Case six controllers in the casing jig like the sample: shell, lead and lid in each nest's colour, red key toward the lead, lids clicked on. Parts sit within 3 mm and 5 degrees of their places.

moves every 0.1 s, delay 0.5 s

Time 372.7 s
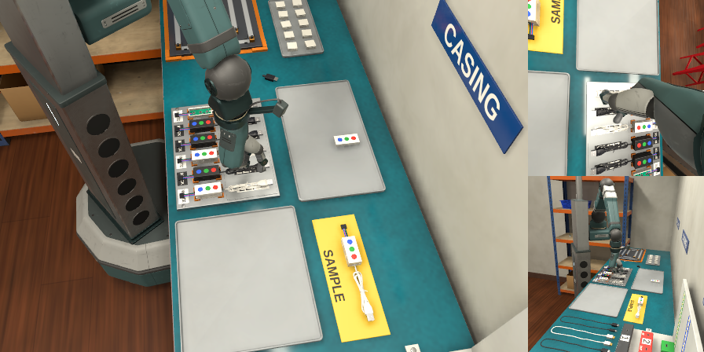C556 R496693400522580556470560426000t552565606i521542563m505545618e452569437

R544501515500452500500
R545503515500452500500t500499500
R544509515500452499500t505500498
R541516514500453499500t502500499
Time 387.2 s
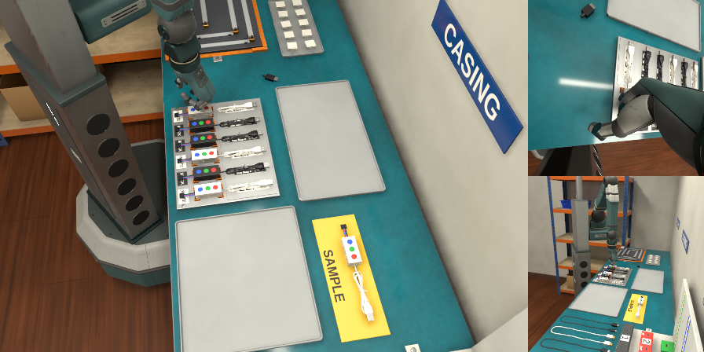C556 R453705447450583524574556462011t536511624i521542563m506533600e449558448

R500491496m499510506
R504492481502505503500m499499502
R507497464502509502500m500490497
R505504469501507501500m500489495
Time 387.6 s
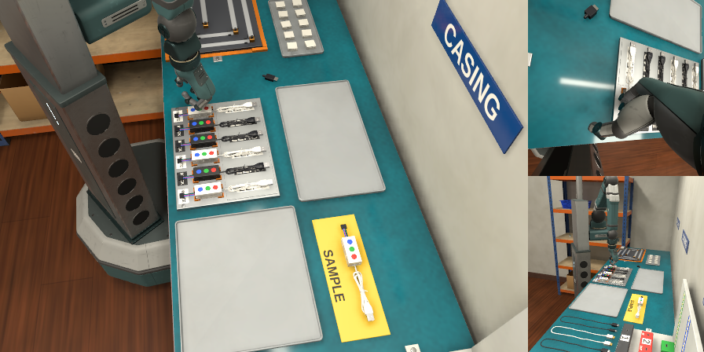C556 R452704448449582525573557463014t536512624i521542563m506539601e448557449

R503508487m501492495
R501510500m501496497
R500510501
R499512501m500500499
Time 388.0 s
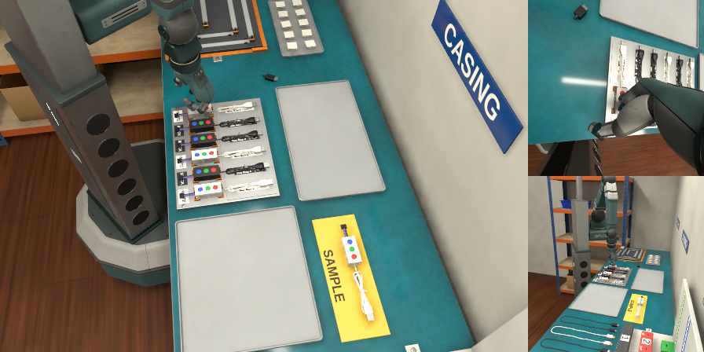C556 R454701440448580531569560459016t536511624i521542563m505544606e445556446

R498513502m500504502
R497512503m499509506
Rm499514511
hold
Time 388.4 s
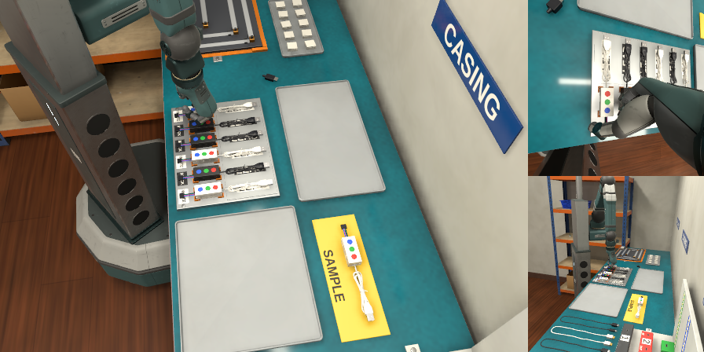C556 R455704436450580531568559457011t536512624i521542563m506533599e446559443

R496511504m500515512
Rm500515512
hold
R496510503
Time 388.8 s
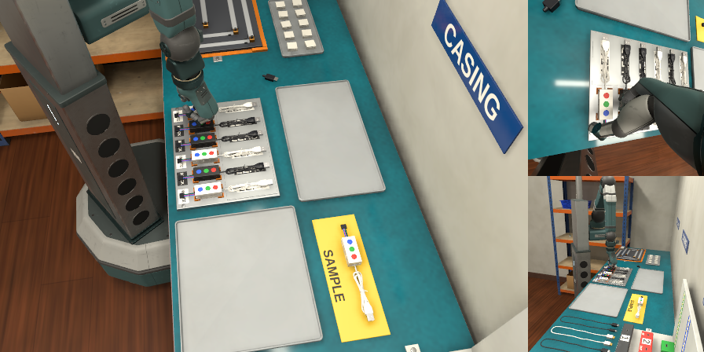C556 R456705436452582529570557456009t536511624i521542563m505529594e447560443

R497505504m501515509
R498500504
R499494503m500515507
R499490498m497512505
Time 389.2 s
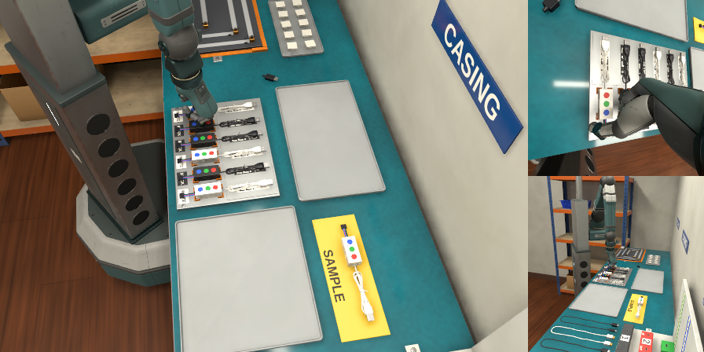C556 R455705435452583529570556455010t536512624i521542563m504530597e446559443

R503492481503504502500m499502501
R507498464502508501500m500492497
R506504470501507501500m501489495
R502508488m500491495
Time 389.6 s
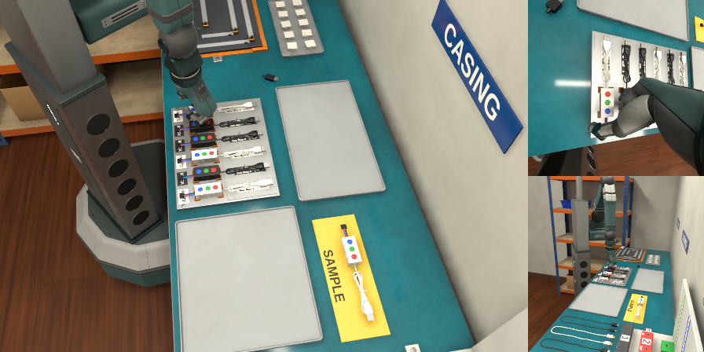C556 R455704437450581530569558457016t536511624i521542563m506543604e445558444

R500510500
R500511501m500498499
R499513501
R499515503m501504504
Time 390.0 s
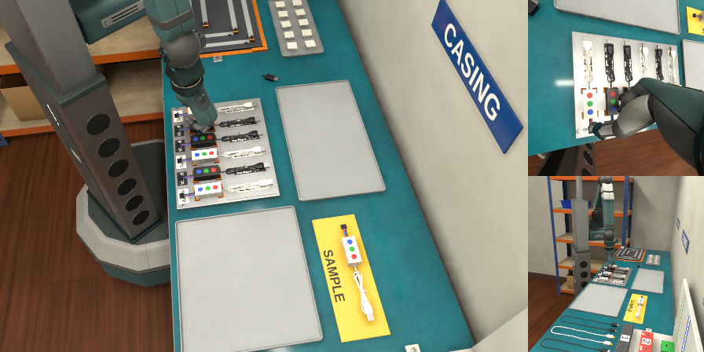C556 R457702426452580536564561453015t536512624i521542563m505540604e443559440

R497514504m500510508
Rm500515511
Rm499514510
Rm498514510
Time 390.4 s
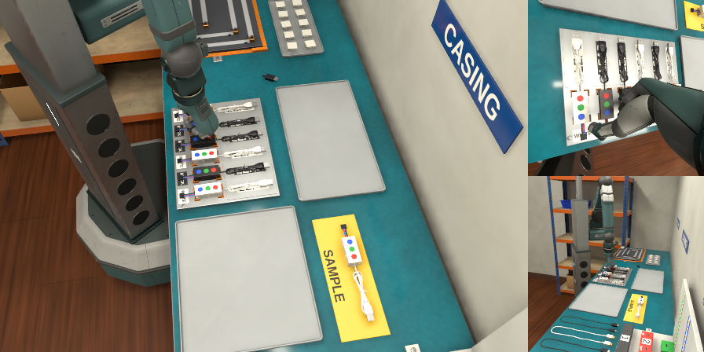C556 R458705425453581535565559451010t536511624i521542563m505531597e444562438

Rm496514509
Rm497514510
hold
Rm497515512
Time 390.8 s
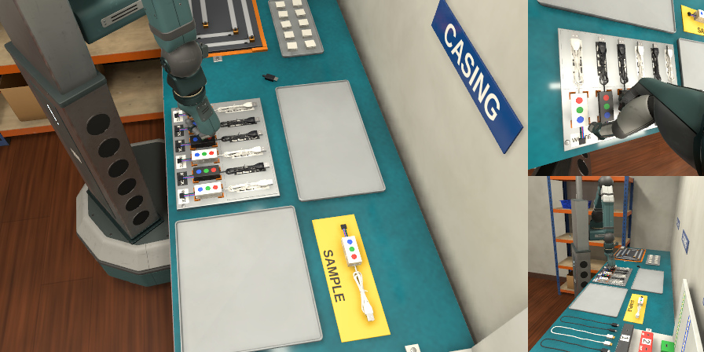C556 R458706425454583533566556450009t536512624i521542563m509530596e445562439

R497506504
R497499505m500515512
R499494505m502516511
R501490502m502514509
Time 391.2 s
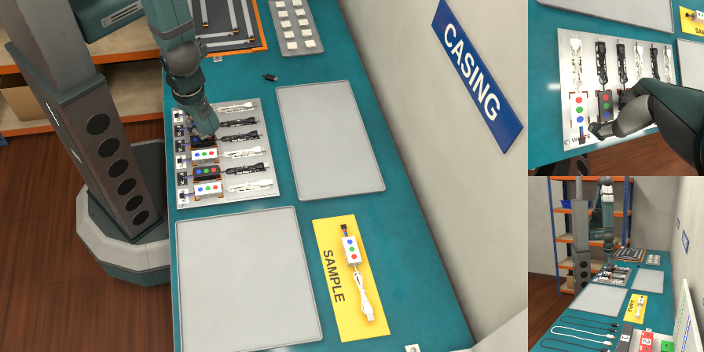C556 R458705425455583533566556449009t536511624i521542563m506530595e444561439

R504492482502502502500m501504502
R506497463501505501500m500492495
R505504469501504501500m500488492
R502508488m500490493
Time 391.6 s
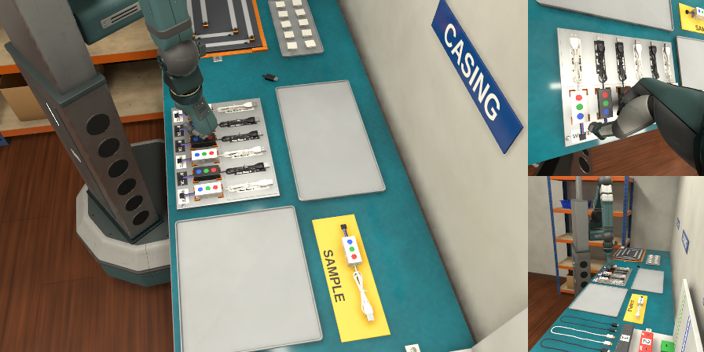C556 R457704426453581535564558451016t536512624i521542563m504543606e443560440

R500510500
R500512501
R500514502500500500500m500499499
R499516503m501503502
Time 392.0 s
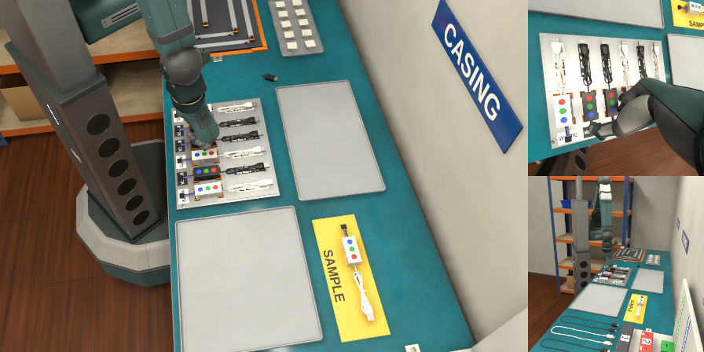C556 R459702415454580539561560449015t536511624i521542563m505541605e442562436

R497515504m500509507
Rm500514511
hold
hold
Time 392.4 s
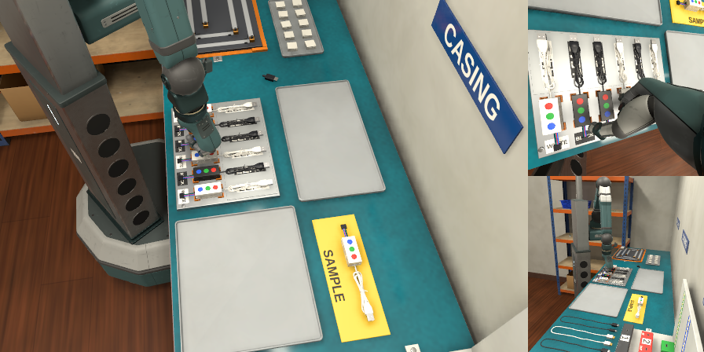C556 R460705414455581537562558448010t536512624i521542563m505531596e443564434

Rm497514511
Rm496514511
hold
R496506505m499515510
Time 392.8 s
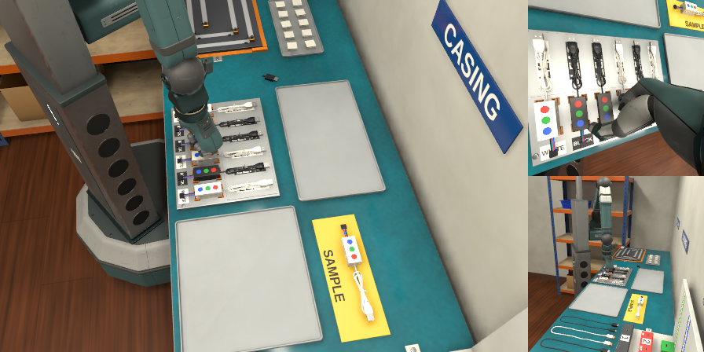C556 R461706414456583535563556447009t536511624i521542563m508529595e443564434

R498499507m503514509
R499493506m504514508
R501489502m503514508
R504492482503502502500m500506504
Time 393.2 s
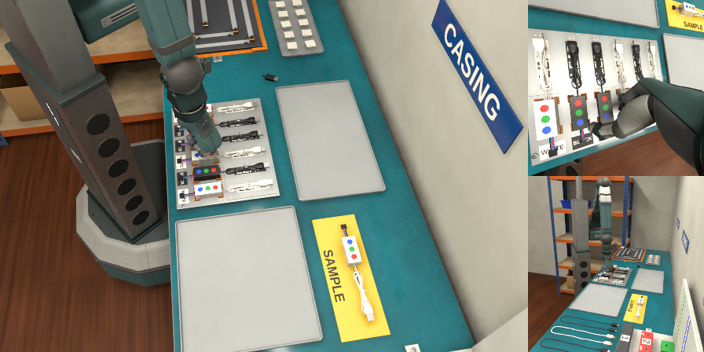C556 R460706413457583535563555446009t536512624i521542563m502529596e443564434

R506498463502505501500m501494497
R505504469m501489494
R502508488500501500500m501490494
R500510499
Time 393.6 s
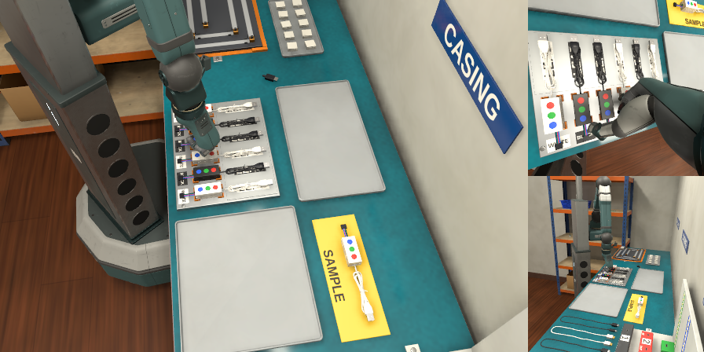C556 R459702415455581538562559448017t536511624i521542563m505546606e442562436

R500512501
R499514501m499499500
R498517503m498503503
R497515504m498509507
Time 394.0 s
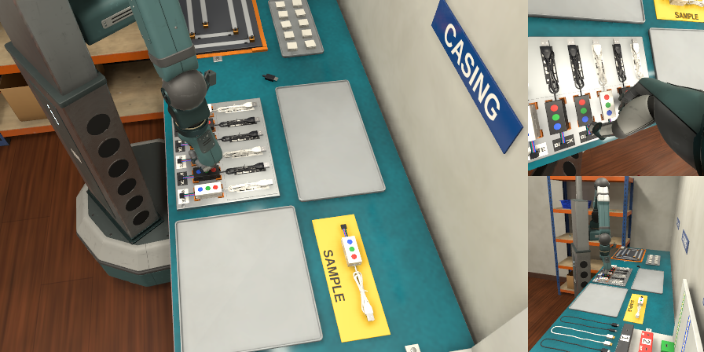C556 R461703404456580541558561446014t536512624i521542563m506538602e442567431

Rm499515511
R497513507m500514511
Rm502514510
Rm503514510
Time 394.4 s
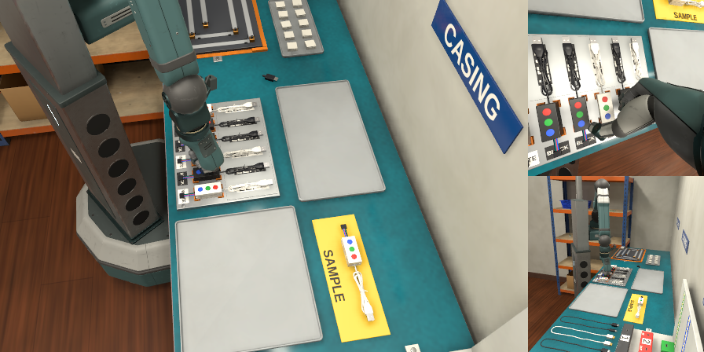C556 R462706402457582539560558444009t536511624i521542563m506528595e442568430

hold
hold
R496506505m498515511
R496499504
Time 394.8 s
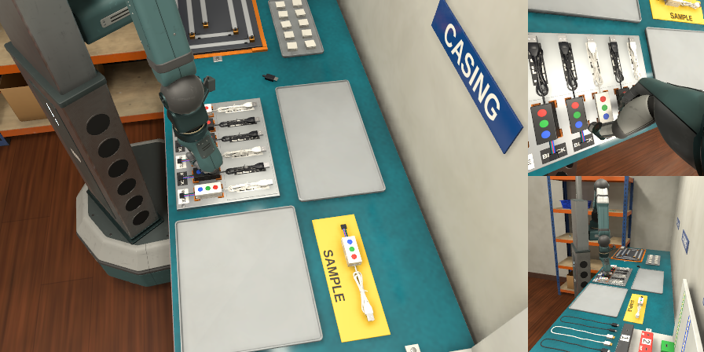C556 R462706402459583538560556443009t536512624i521542563m503529595e442568430

R497493503m498515511
R500490499m499515510
R504492481503502502500m500507505
R506497463502504501500m500494496
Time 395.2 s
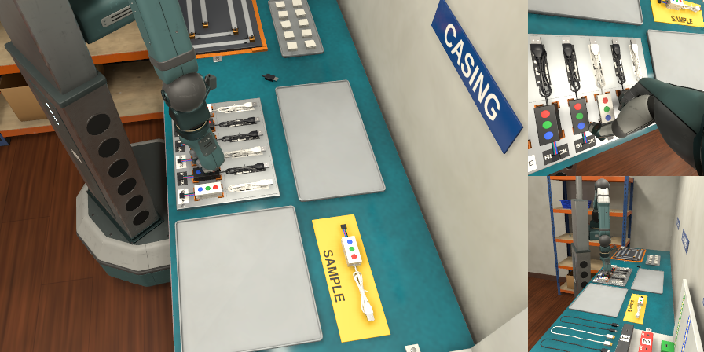C556 R462705403458583537560556443011t536511624i521542563m507532597e442567431

R505504470501503500500m501488492
R502508488500501500500m500489493
R500510499m500494496
R500512501
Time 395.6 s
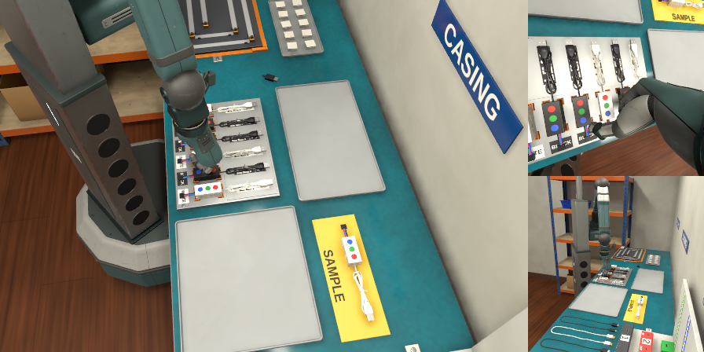C556 R462701400457580541558560445019t536512624i521542563m505549609e441567431

R500514502m500499499
R499517503m501503502
R497516505m501509506
Rm500514510
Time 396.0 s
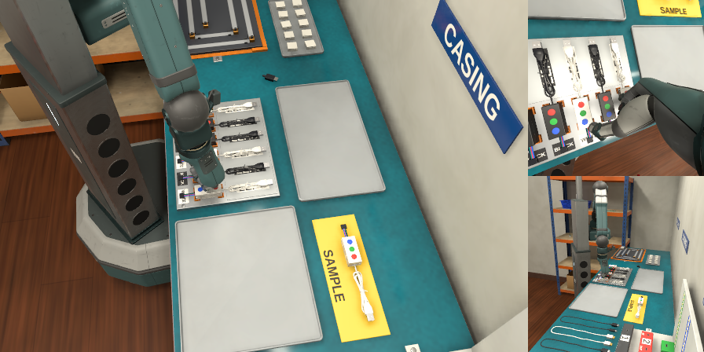C556 R464704392458580542556560443012t536511624i521542563m505535600e441571426

hold
hold
Rm497514511
Rm497515511
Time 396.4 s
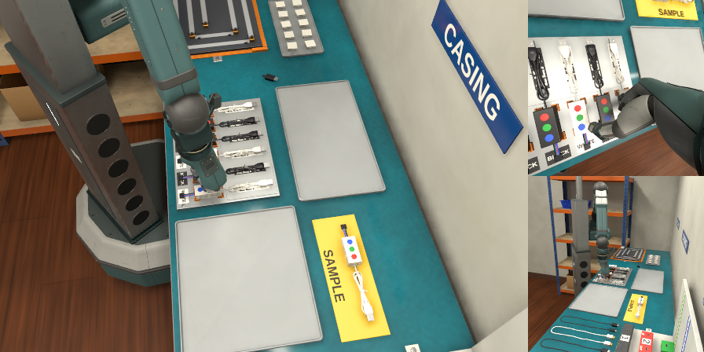C556 R465706391459582540558557441008t536512624i521542563m507528594e442572426

R496513504m498515512
R498507506
R499499506m504515512
R501493505m504515510
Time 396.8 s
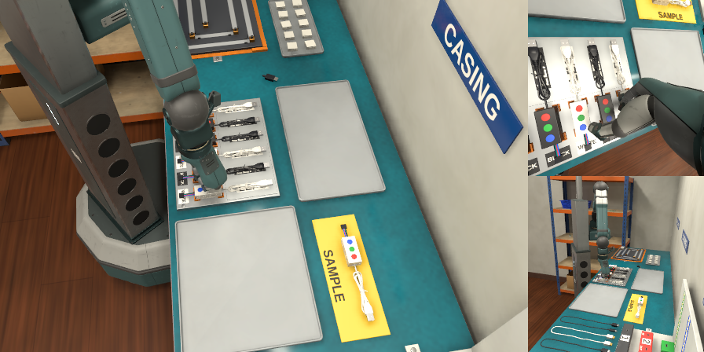C556 R465705392460583538558556441009t536511624i521542563m507530595e442572426

R500488503m501514507
R496477504m500504501
R491467509m501493495
R481469524m501488493
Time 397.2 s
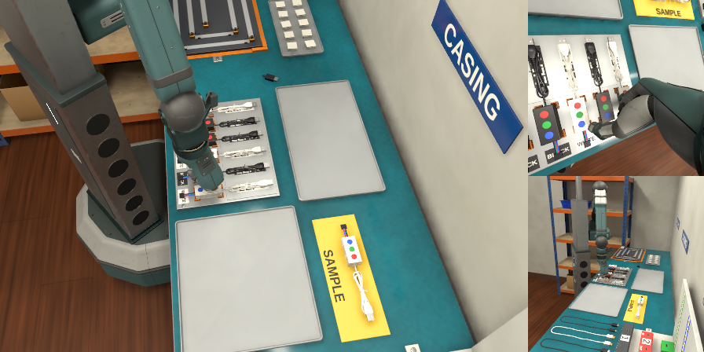C556 R464704392459582541557558441014t536512624i521542563m505540604e441571427

R470476537m501490494
R463481544
R461484545
R462486545
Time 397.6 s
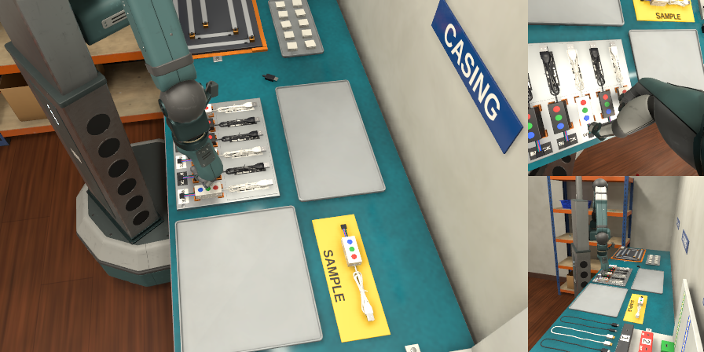C556 R462695395458580542556560443018t536511624i521542563m505546607e438564431

R465486542
R471488535
R478492527
R488496515
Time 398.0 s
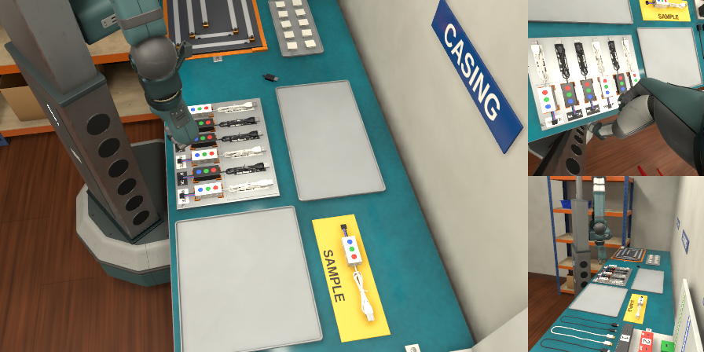C556 R447686412458580542557560443013t536512624i521542563m506536601e428551444

R496499505
hold
hold
hold
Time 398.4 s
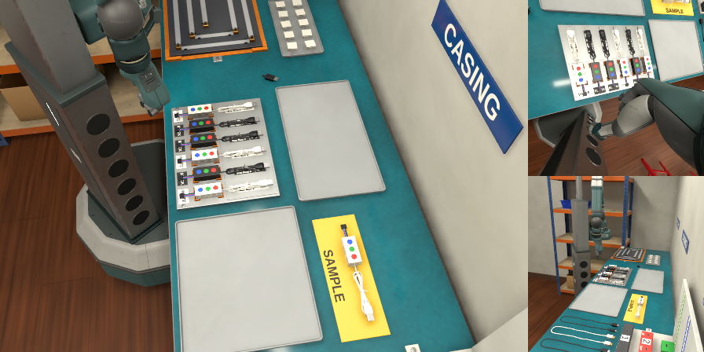C556 R433680428458580542556560443013t536511624i521542563m506536601e420543455

hold
hold
Rt501499500i500498503
Rt498496501i499494522m499506507
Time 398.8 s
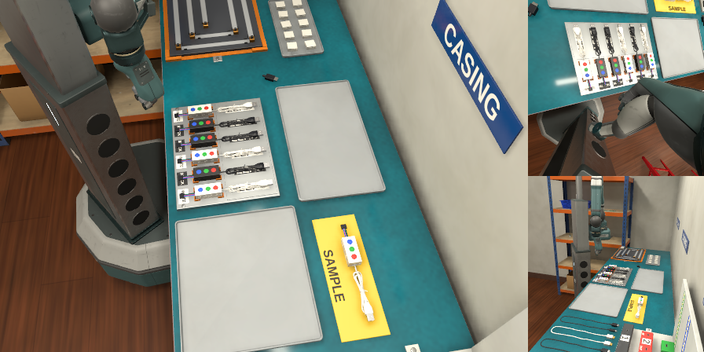C556 R433680429458580543556560443013t536511624i521542563m506536601e419542456

Rt492488502i500510551m498524518
Rt485482500i501547558m498551524
Rt482481498i501565538m499557517
Ri500552512
Ri500525498m500520500
Rt497497499i500509498m500512498
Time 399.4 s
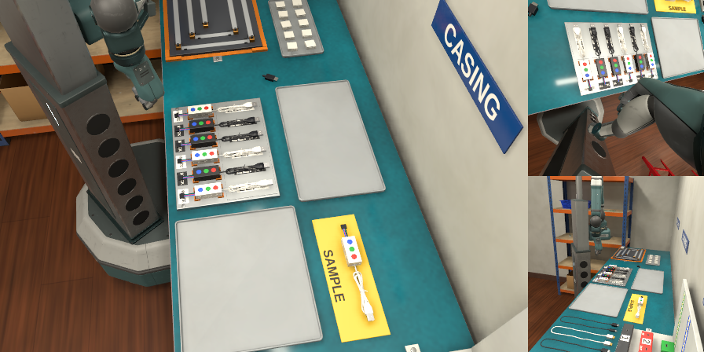C556 R433680429458580543556560443026t532504625i520539601m505550614e419542456

Rt499499500i500505498m500507499
hold
hold
hold
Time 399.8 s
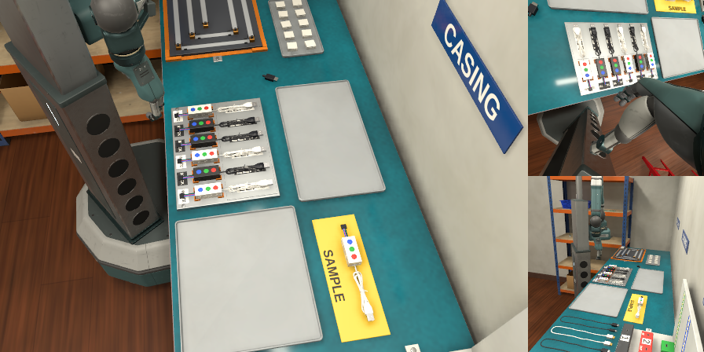C556 R433680429458580543556560443096t516489623i521601626m504599626e419542456

hold
hold
hold
hold
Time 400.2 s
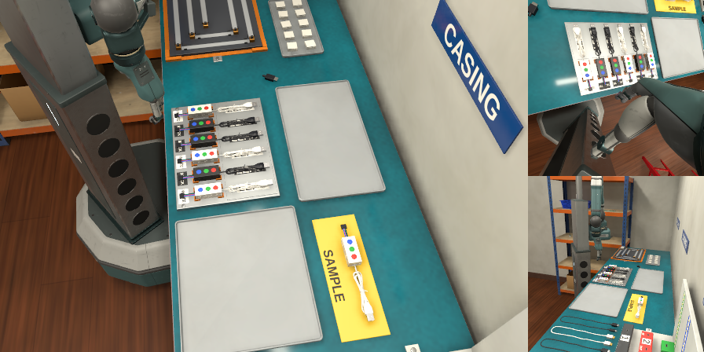C556 R433680429458580543556560443096t515488623i521601626m504606625e419542456

hold
hold
hold
hold
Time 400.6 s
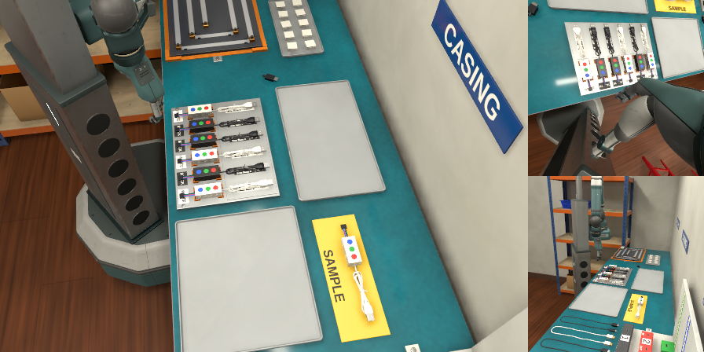C556 R433680429458580543556560443096t515488623i521601626m504606625e419542456

hold
hold
hold
hold
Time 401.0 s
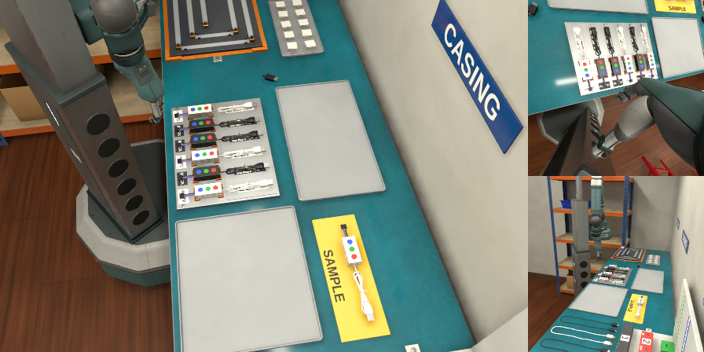C556 R433680429458580543556560443096t515488623i521601626m504606625e419542456

done
